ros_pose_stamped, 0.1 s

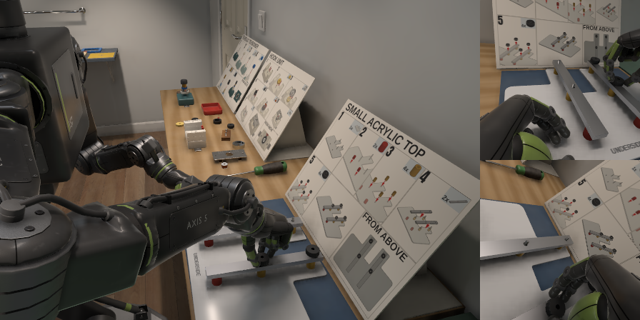R 430 -260 61, 1 1 -100, 80 60 1, 20, tips 12 30 124, 25 63 125, 6 67 126, -10 43 56, -22 42 51. L 327 -90 28, 0 -71 -70, -100 1 -1, 20, tips 15 -29 124, 24 -64 125, 6 -64 126, -10 -40 67, -21 -39 60. Base. Camera 271 -755 544, 20 86 -47, 97 -23 0
right_pose: {position: {x: 0.4297, y: -0.2600, z: 0.0607}, orientation: {x: 0.445, y: 0.895, z: 0.006, w: 0.004}}
right_gripper: {position: 0.0202}
right_thumb: {thumb_x: 0.0122, thumb_y: 0.0301, thumb_z: 0.1239}
right_index: {index_x: 0.0253, index_y: 0.0632, index_z: 0.1254}
right_middle: {middle_x: 0.0058, middle_y: 0.0674, middle_z: 0.1261}
right_ring: {ring_x: -0.0097, ring_y: 0.0427, ring_z: 0.0557}
right_little: {little_x: -0.0220, little_y: 0.0419, little_z: 0.0509}
left_pose: {position: {x: 0.3270, y: -0.0896, z: 0.0284}, orientation: {x: 0.648, y: -0.657, z: 0.274, w: 0.270}}
left_gripper: {position: 0.0201}
left_thumb: {thumb_x: 0.0153, thumb_y: -0.0292, thumb_z: 0.1242}
left_index: {index_x: 0.0237, index_y: -0.0642, index_z: 0.1254}
left_middle: {middle_x: 0.0059, middle_y: -0.0644, middle_z: 0.1256}
left_ring: {ring_x: -0.0097, ring_y: -0.0400, ring_z: 0.0665}
left_little: {little_x: -0.0207, little_y: -0.0389, little_z: 0.0597}
base: {forward: 0.0000, left: 0.0000, turn_left: 0.000}

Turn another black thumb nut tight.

right_pose: {position: {x: 0.4313, y: -0.2625, z: 0.0615}, orientation: {x: 0.449, y: 0.893, z: 0.004, w: 0.006}}
right_gripper: {position: 0.0264}
right_thumb: {thumb_x: 0.0122, thumb_y: 0.0261, thumb_z: 0.1239}
right_index: {index_x: 0.0253, index_y: 0.0672, index_z: 0.1255}
right_middle: {middle_x: 0.0058, middle_y: 0.0724, middle_z: 0.1261}
right_ring: {ring_x: -0.0099, ring_y: 0.0422, ring_z: 0.0561}
right_little: {little_x: -0.0216, little_y: 0.0418, little_z: 0.0512}
left_pose: {position: {x: 0.3260, y: -0.0889, z: 0.0210}, orientation: {x: 0.652, y: -0.656, z: 0.265, w: 0.273}}
left_gripper: {position: 0.0216}
left_thumb: {thumb_x: 0.0152, thumb_y: -0.0291, thumb_z: 0.1238}
left_index: {index_x: 0.0238, index_y: -0.0638, index_z: 0.1251}
left_middle: {middle_x: 0.0046, middle_y: -0.0666, middle_z: 0.1275}
left_ring: {ring_x: -0.0099, ring_y: -0.0401, ring_z: 0.0659}
left_little: {little_x: -0.0212, little_y: -0.0390, little_z: 0.0598}
base: {forward: -0.0001, left: 0.0000, turn_left: 0.000}
